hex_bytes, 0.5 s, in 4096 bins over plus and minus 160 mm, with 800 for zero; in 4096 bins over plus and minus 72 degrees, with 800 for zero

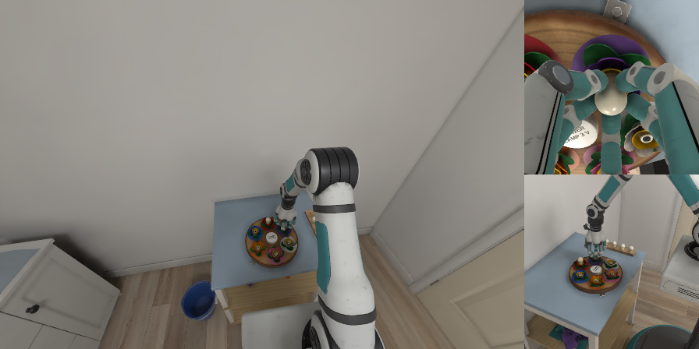R 122 802 560, 0 100 0, 30 0 -96, 23, tips 0 -19 146, 18 -6 146, 11 16 146, -12 16 147, -19 -7 147. Base. Camera 873, 0 63 77, 100 0 0

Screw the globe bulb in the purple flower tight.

8018098017FC80370CD618007A082A8607DA82B8418478297C687683877A7E2839800800800
